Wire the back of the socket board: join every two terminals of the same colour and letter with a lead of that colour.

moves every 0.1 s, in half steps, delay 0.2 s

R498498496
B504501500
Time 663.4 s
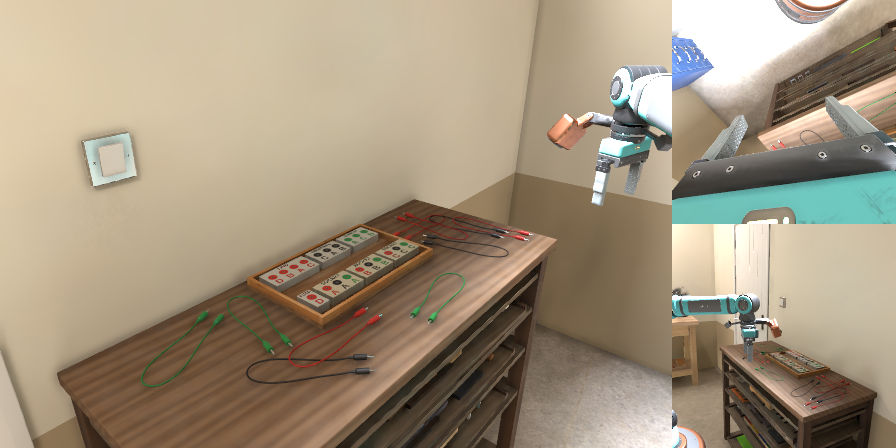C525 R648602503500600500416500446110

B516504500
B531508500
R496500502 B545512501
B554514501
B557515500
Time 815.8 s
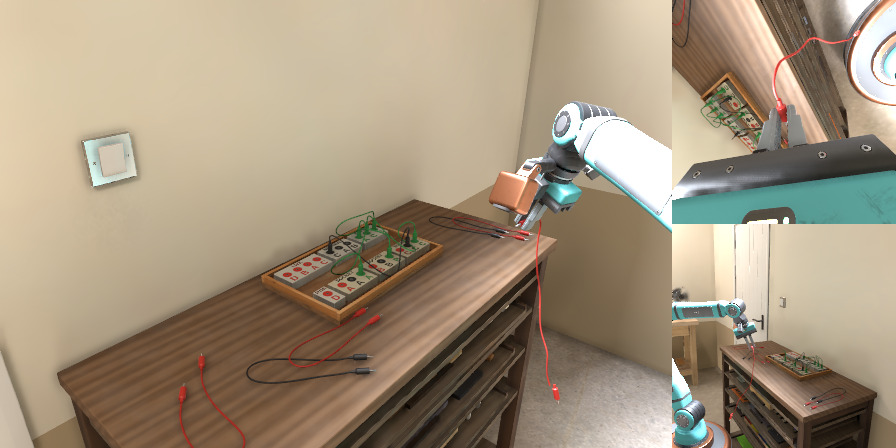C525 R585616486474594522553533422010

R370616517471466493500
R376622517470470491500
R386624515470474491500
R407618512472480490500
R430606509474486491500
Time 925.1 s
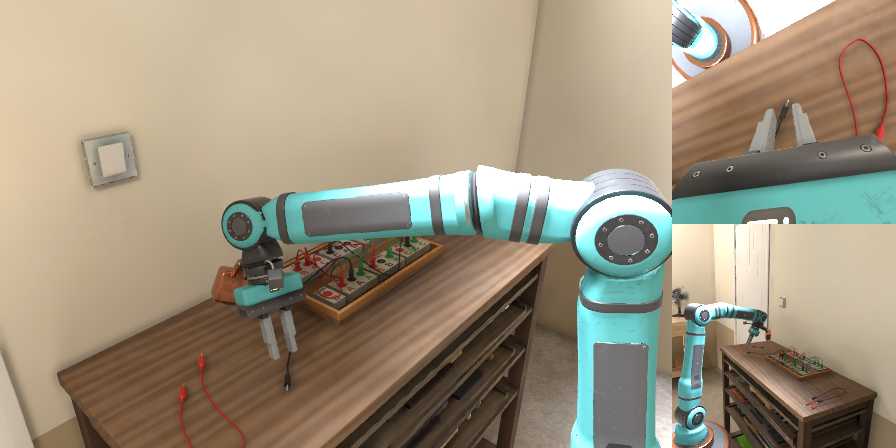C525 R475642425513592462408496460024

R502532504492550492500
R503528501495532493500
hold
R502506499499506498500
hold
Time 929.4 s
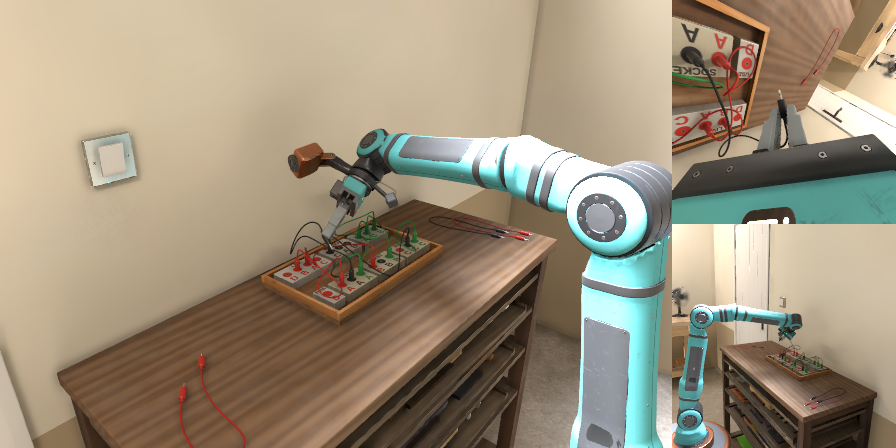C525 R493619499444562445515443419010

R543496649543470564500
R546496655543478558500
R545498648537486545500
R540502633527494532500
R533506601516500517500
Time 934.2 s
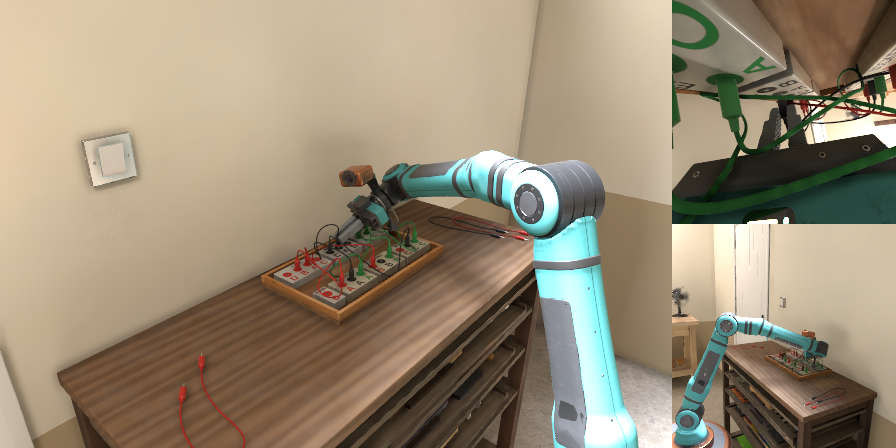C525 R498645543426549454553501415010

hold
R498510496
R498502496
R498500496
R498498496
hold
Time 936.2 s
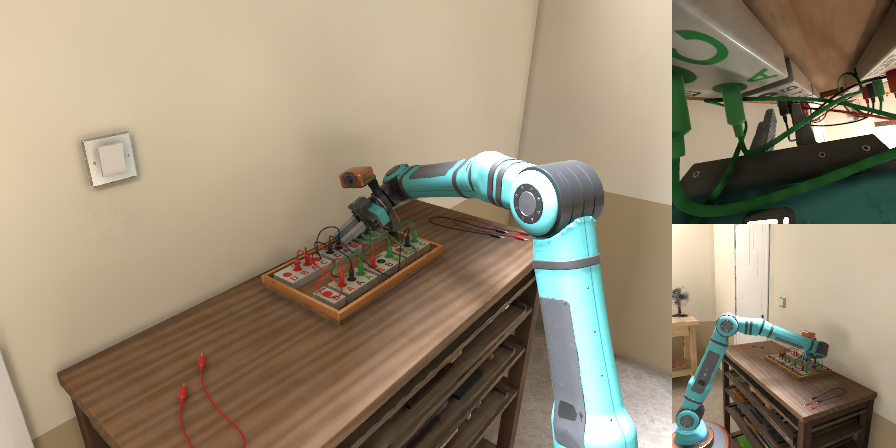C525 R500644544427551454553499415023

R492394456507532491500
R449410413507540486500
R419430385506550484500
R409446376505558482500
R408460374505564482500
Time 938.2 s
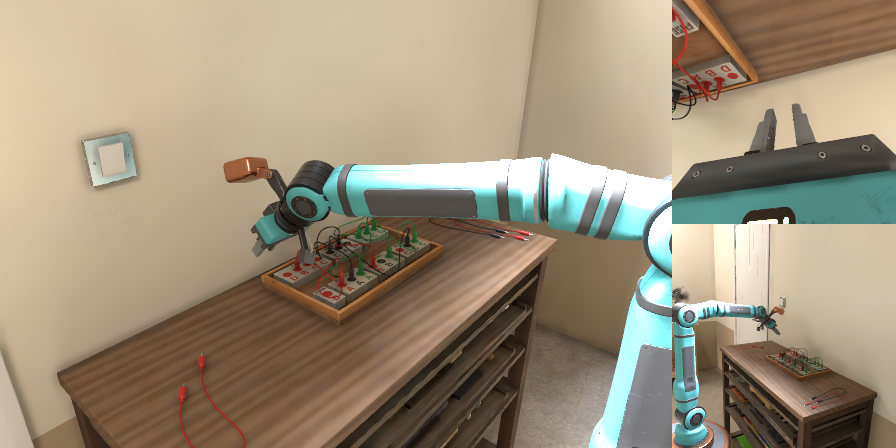C525 R457620476453572551426500432023

R427544383501556502500
R428560379501552502500
R429576378500546500500
R438584387500538500500
R449586407500526500500
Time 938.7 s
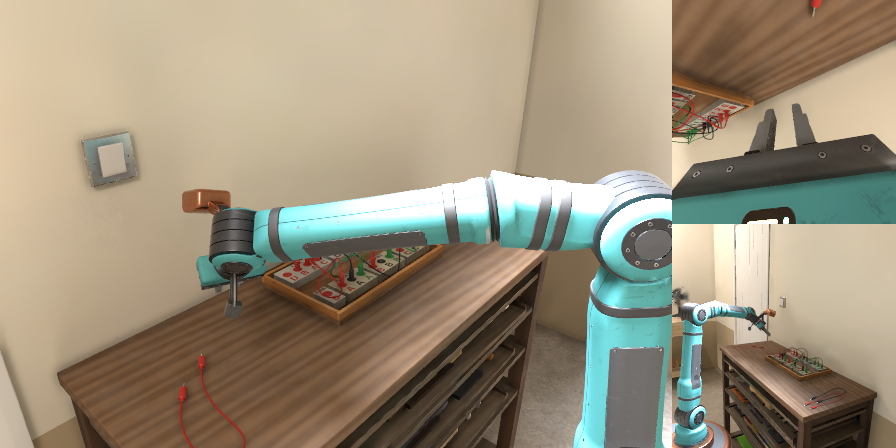C525 R441631452476572565406500466023

R463576431500516500500
R479560457
R490540478
R498520490
hold
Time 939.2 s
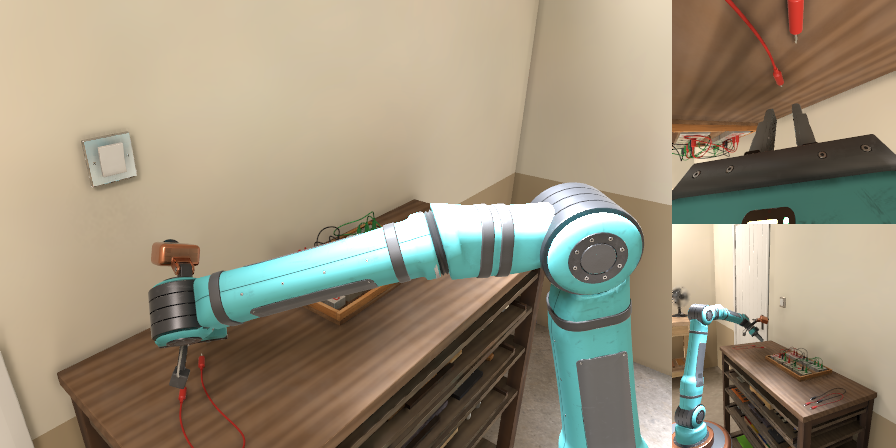C525 R433646438484571568403500478023

R502500499
hold
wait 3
R503496503500502500500
R505496502
hold
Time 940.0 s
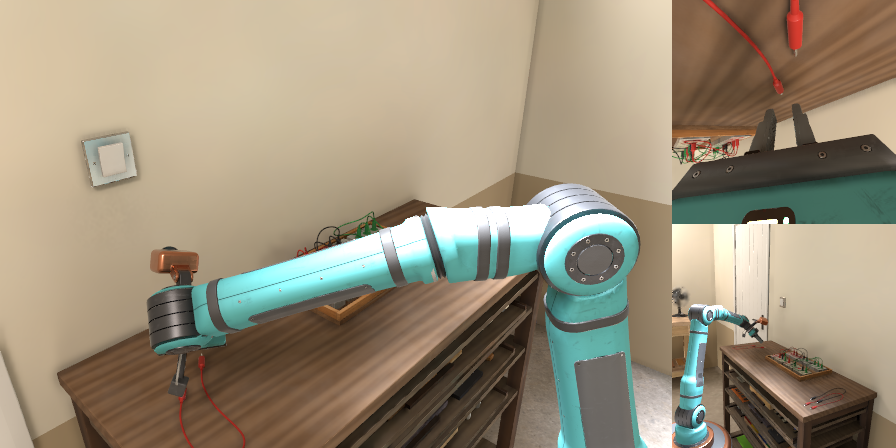C525 R433647438485572568403500478023

hold
hold
R502510499505498502500
R503526501512498503500
R503542501519498505500
R503548501524498505500
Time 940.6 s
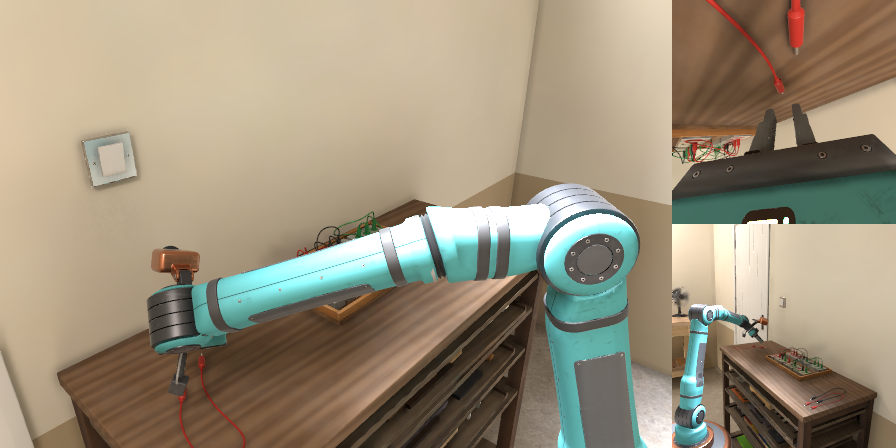C525 R433648438484571569402500478023

R502540499522500506500
R504526498515500504500
R504512498508500503500
hold
hold
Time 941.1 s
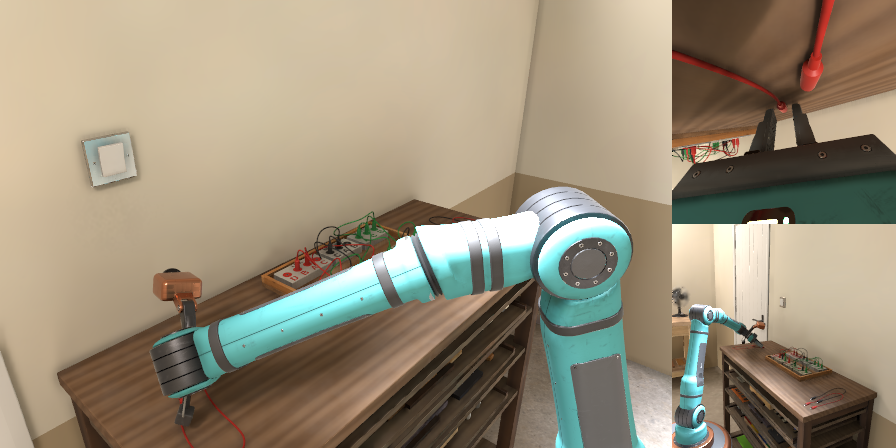C525 R433657438482559578403500477023

hold
R503498501500500500476
hold
hold
R502496499
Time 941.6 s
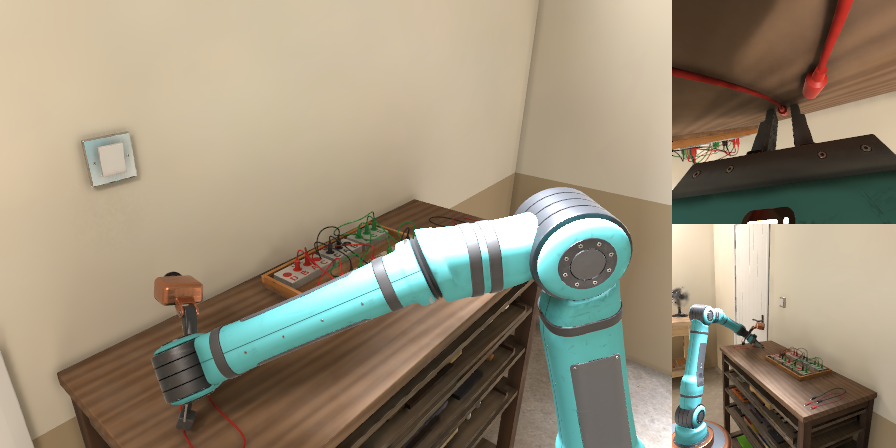C525 R433657438481559579403500477011

R504494498
R507476501500502504500
R513452505497504512500
R529416516484514529500
R548390525473524542500
R562384532460536552500
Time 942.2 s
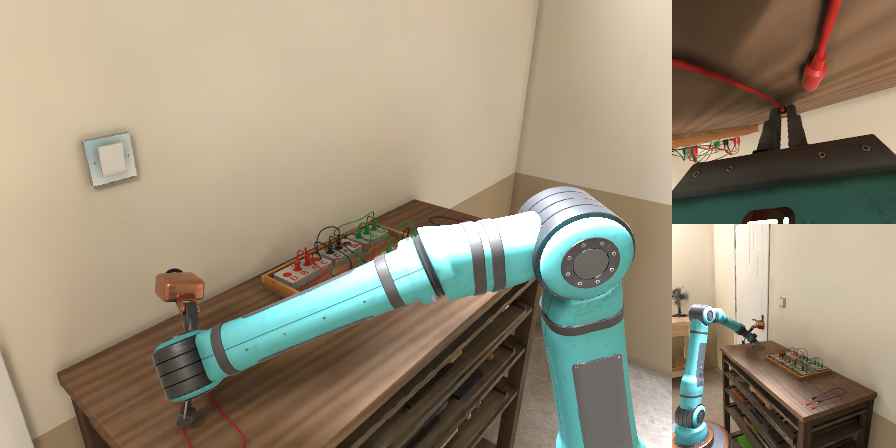C525 R435651439480560578402493480010

R568394536453542558500
R569414538449546557500
R570428540448550555500
R572442541446552552500
R575454542447554549500
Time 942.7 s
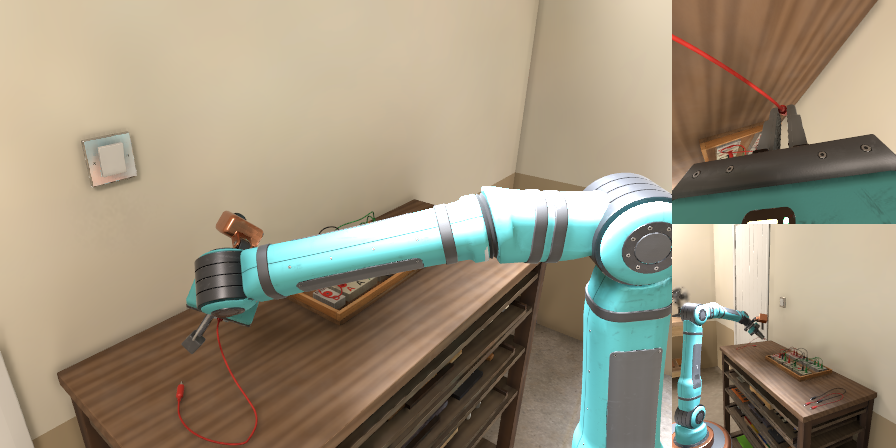C525 R448631447474574561413454518010

R575466542447556549500
R577474543446556547500
R577480543446558545500
R578484544447560543500
R581490545447562543500
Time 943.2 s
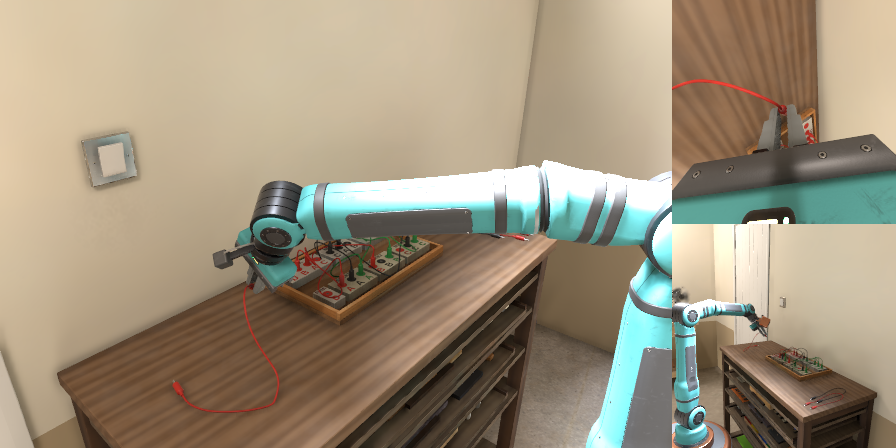C525 R464624456466584541450446568010

R582494547448562540500
R587494549450564539500
R590494552450564539500
R599492557454566540500
R606488563458564538500
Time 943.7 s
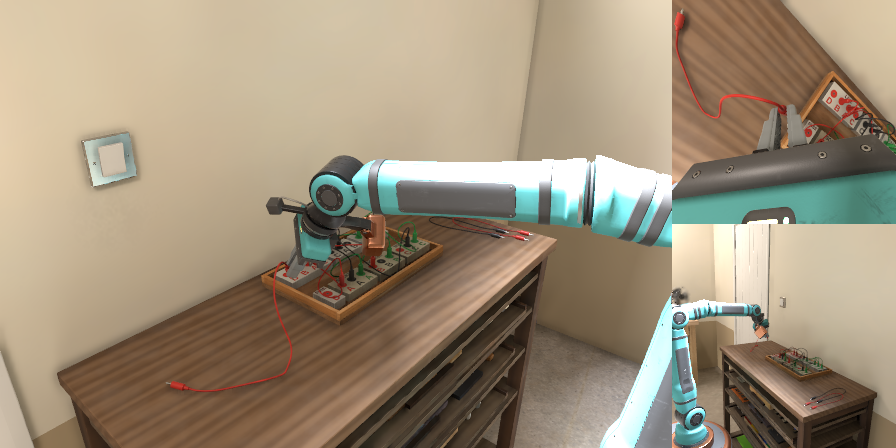C525 R479623465456586528498468595010

R609488564468556531500
R600490559477546523500
R574498544488530512500
R548508529493518503500
R523508514
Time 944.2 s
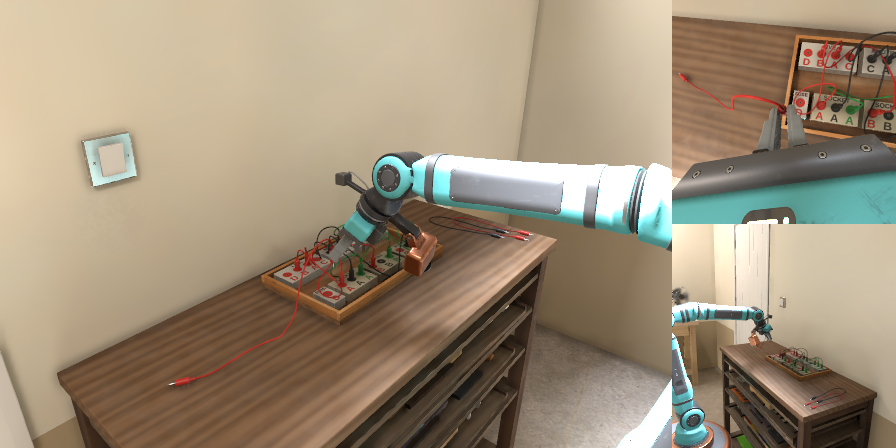C525 R501621479446580526543500590010

hold
hold
R502498499
hold
hold
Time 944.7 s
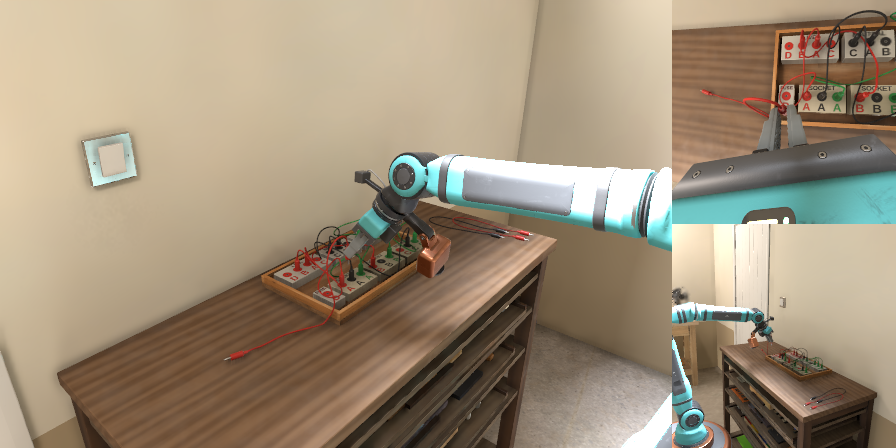C525 R504622481448581527546501589010

hold
R501498497
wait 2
R491506504
R479516511
R463536520503500501500
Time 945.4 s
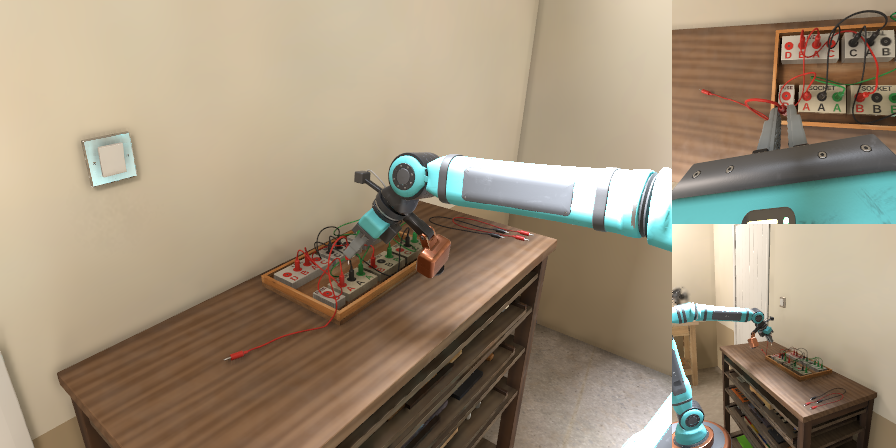C525 R504623481448581527546501589010

R455554526
R453572523503500503500
R459580516
R471570508
R484554503
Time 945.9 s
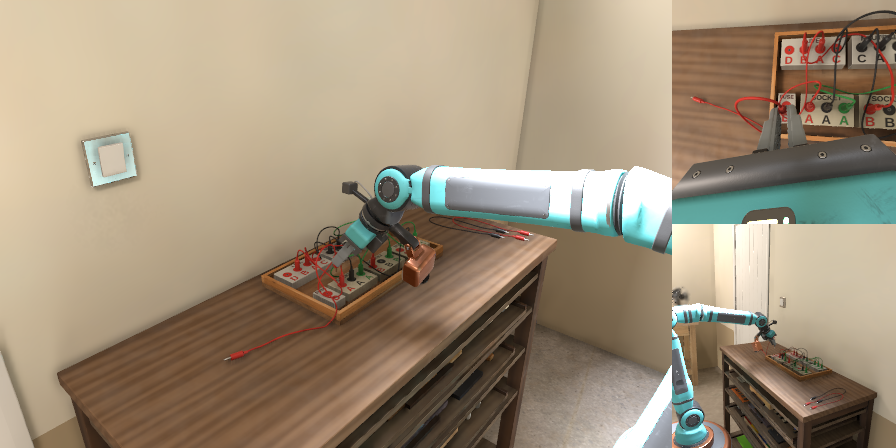C525 R495635486447580528546500589010

R494536501
R499524498
R502518499
R502516499
R502518499
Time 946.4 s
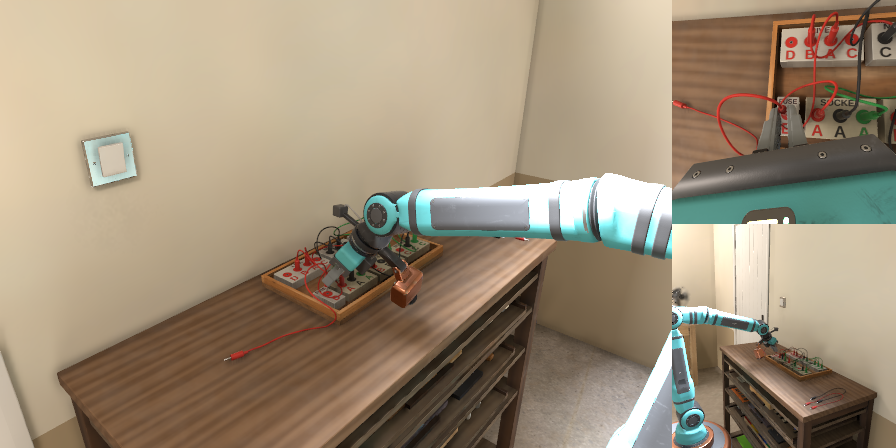C525 R493643487447580528546500589010

R502522499
R499528498
R499528498
R499526498
hold
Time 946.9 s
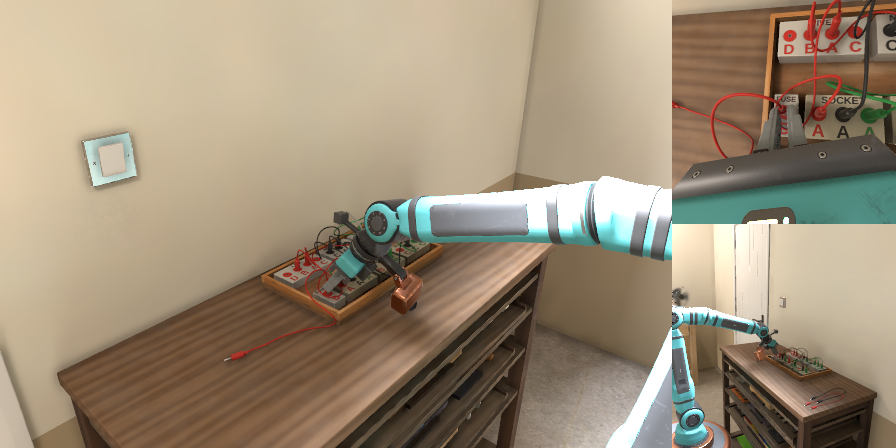C525 R493647487446579529546499589010

R499510498
R501502497
R501498497
R501496497
hold
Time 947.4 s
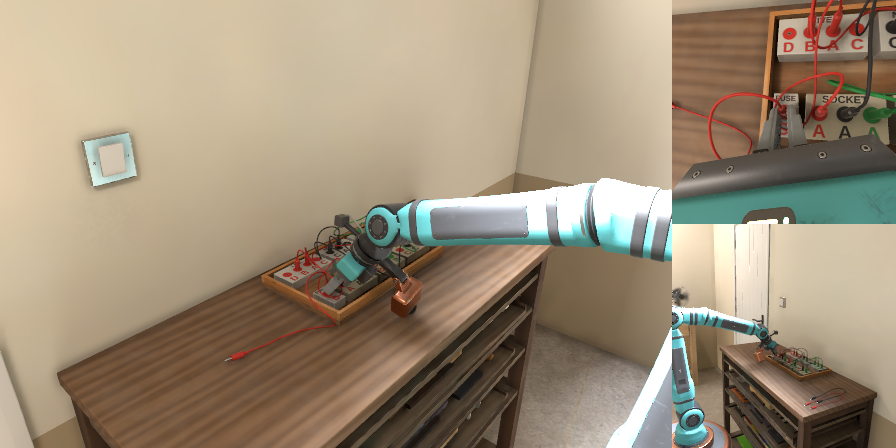C525 R493648487446579529546500589010

hold
hold
hold
hold
hold
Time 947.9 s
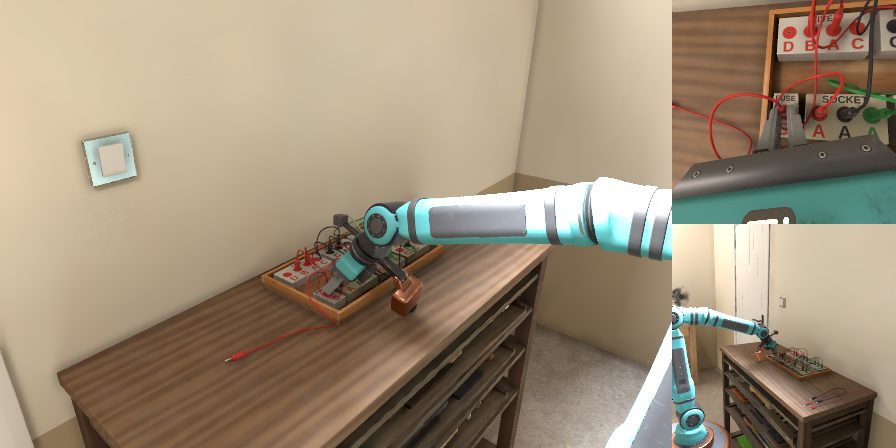C525 R493648487447580528546499589010

hold
hold
hold
hold
hold
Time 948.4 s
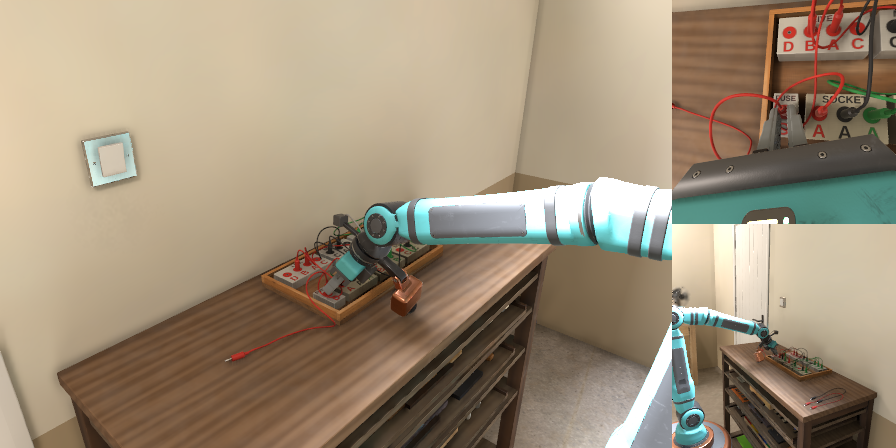C525 R493648487447580528546499589010

hold
hold
hold
hold
hold
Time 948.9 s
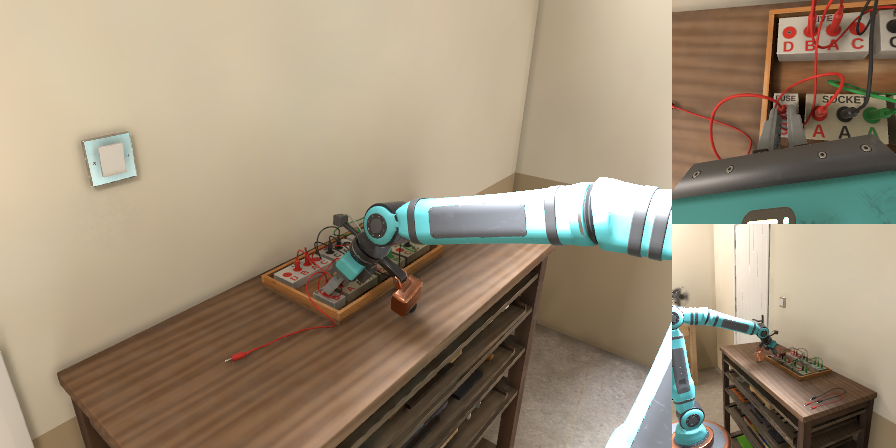C525 R493648487447580528546499589010

hold
hold
hold
hold
hold
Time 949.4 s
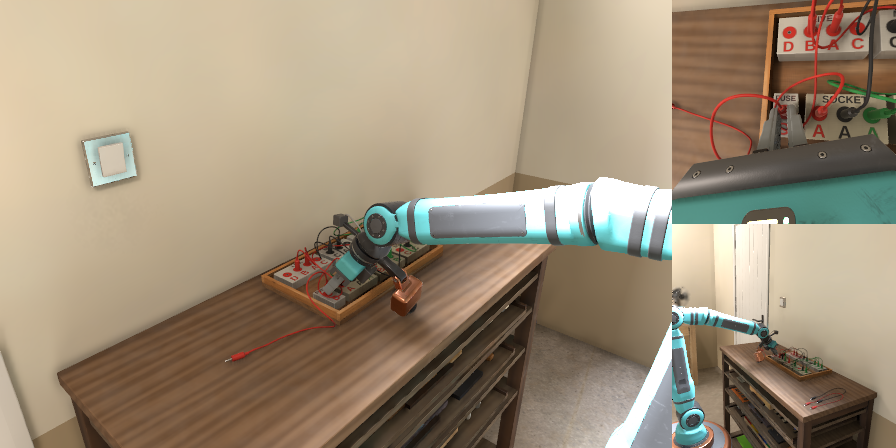C525 R493648487447580528546499589010

hold
hold
R501496497500500500513
hold
hold
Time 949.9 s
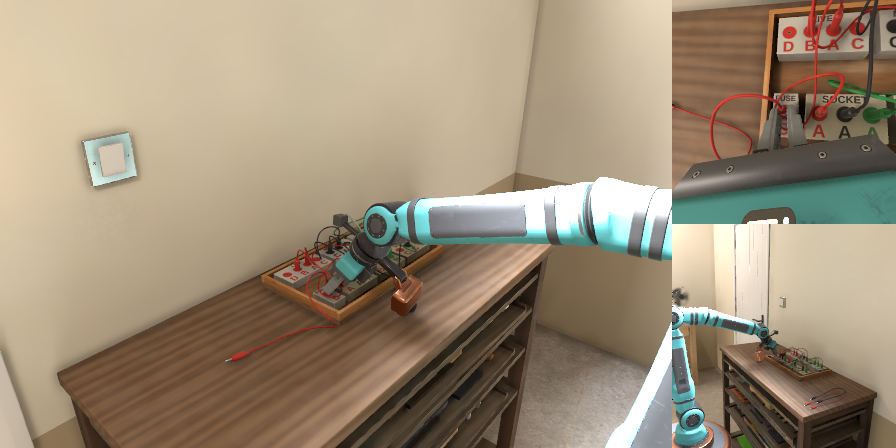C525 R493648487447580528546499589010

hold
hold
R507484495501500502500
R518466490502500506500
R527432477508498508500
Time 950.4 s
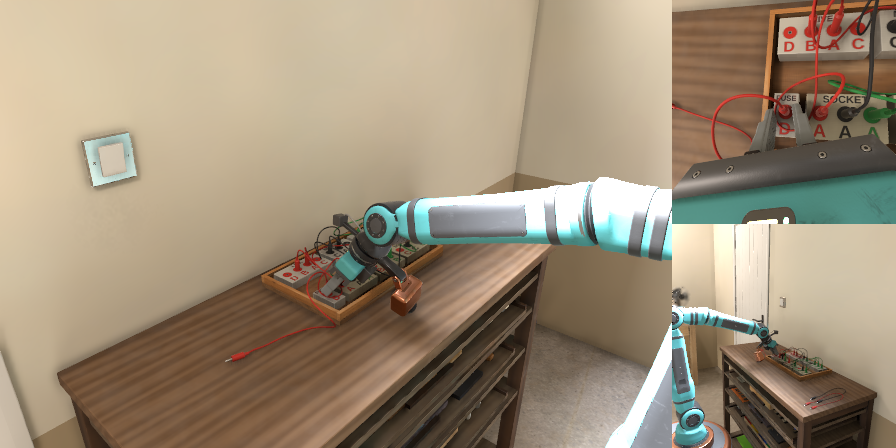C525 R493647487447580528546499589023

R533402461513492510500
R496404441512476503500
R441430421508456494500
R388466409506436484500
R365488402504424479500
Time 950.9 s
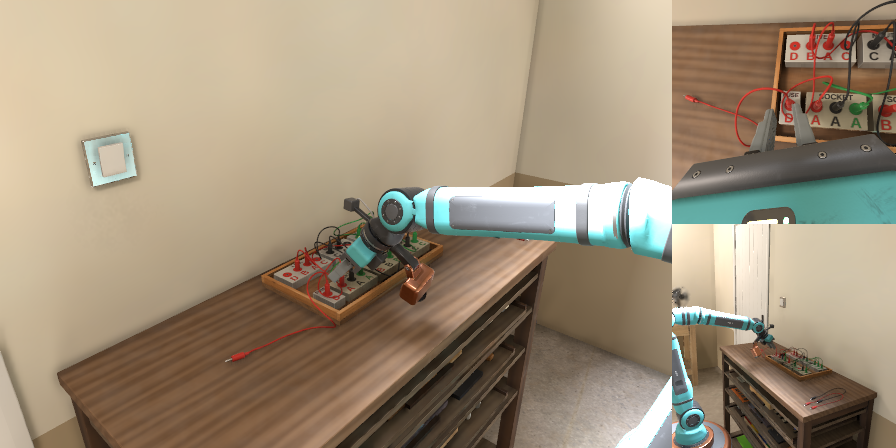C525 R494631478441576527536495593023

R363500396504416479500
R366510393502414480500
R371528395498418481500
R379550398495424483500
R401568412493438483500
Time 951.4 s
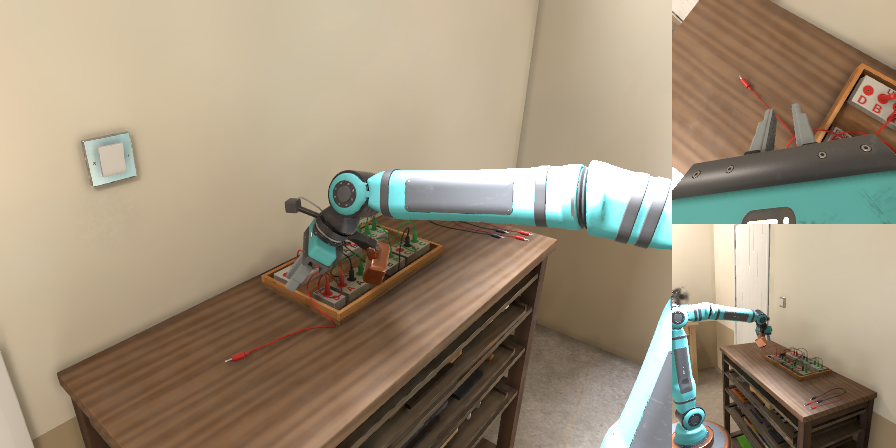C525 R466631457447585496478491597023

R427576432492454486500
R455568456493472488500
R476554475494486492500
R491532489496494495500
R500514496
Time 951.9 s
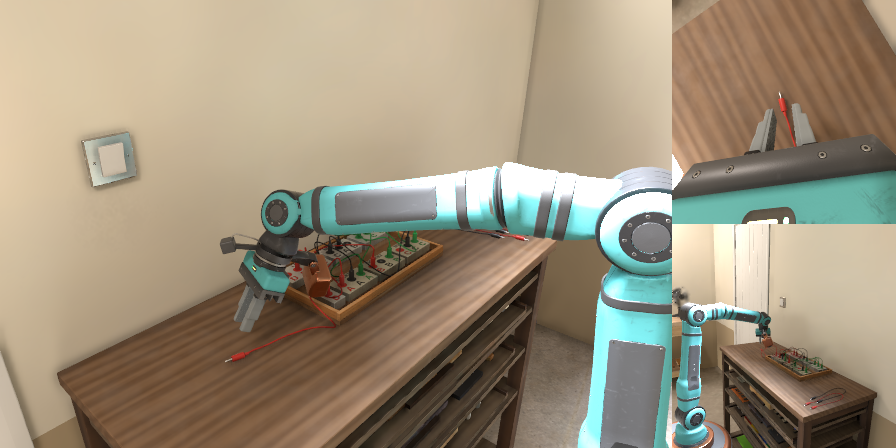C525 R451645444460589478449498586023

hold
hold
hold
hold
R502498499
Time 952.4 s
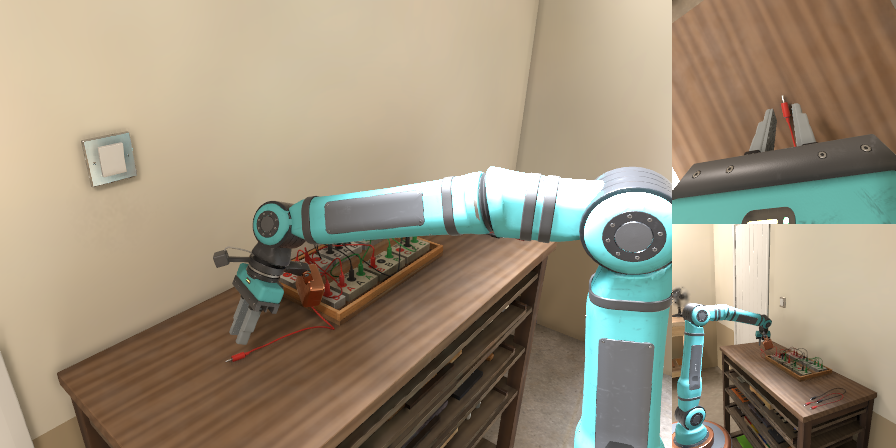C525 R450648443462589476448500585023

hold
hold
hold
hold
hold
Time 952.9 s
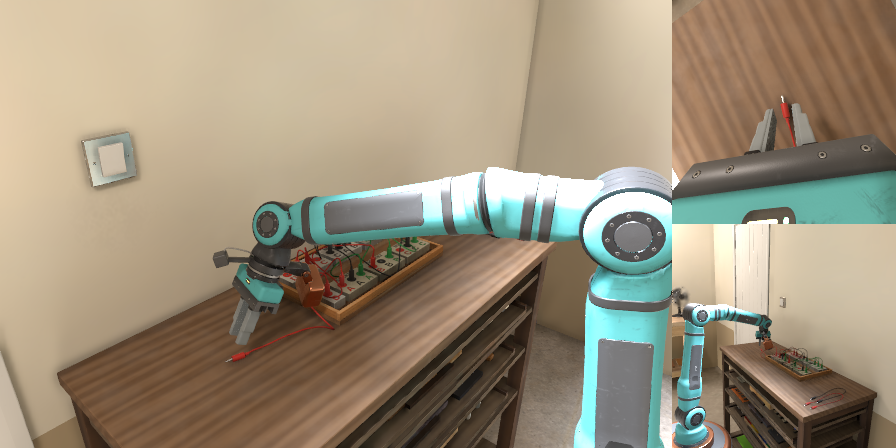C525 R450648443462589476448500585023

hold
R504512500
R504528500
R504544500500498500500
R504548500500496500500
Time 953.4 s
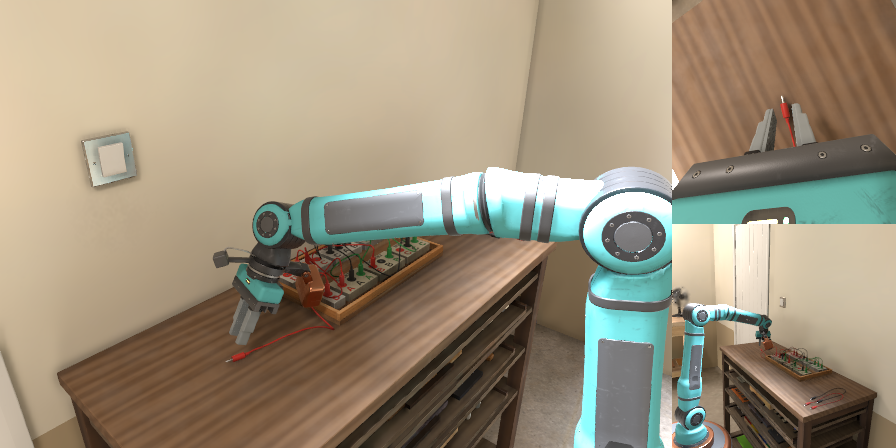C525 R451650443462589476448500585023

R506540499
R506528499
R504512498
hold
R502500499
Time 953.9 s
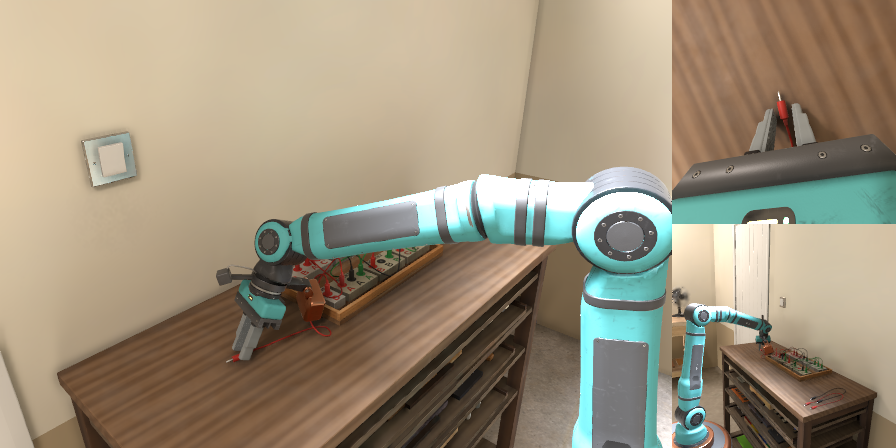C525 R451658443462589475446500584023

hold
hold
hold
hold
R504496500
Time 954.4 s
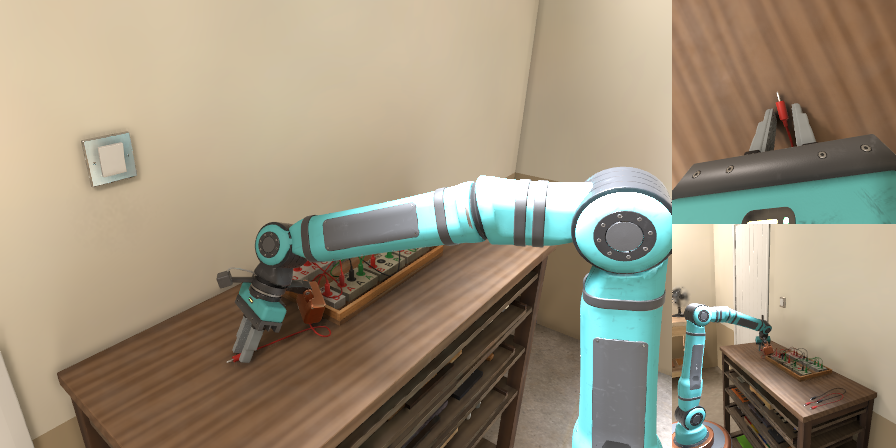C525 R451658443462589475446500584023

hold
hold
hold
hold
hold
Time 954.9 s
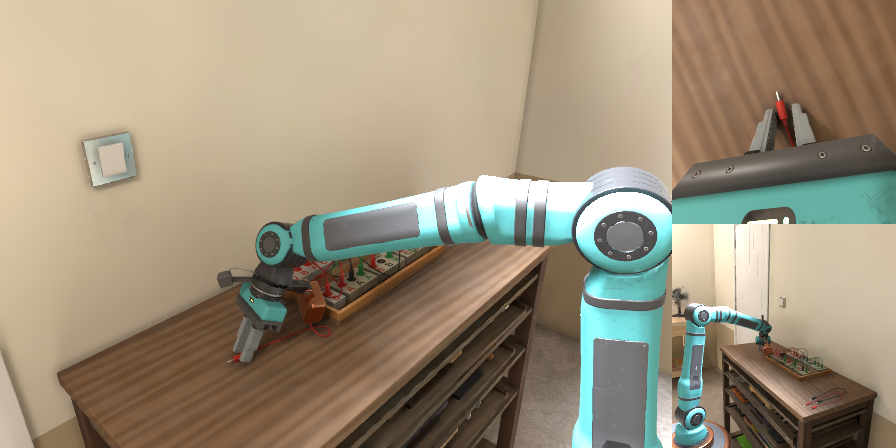C525 R451658443462589475446500584023

hold
hold
hold
R502498499500500500476
hold
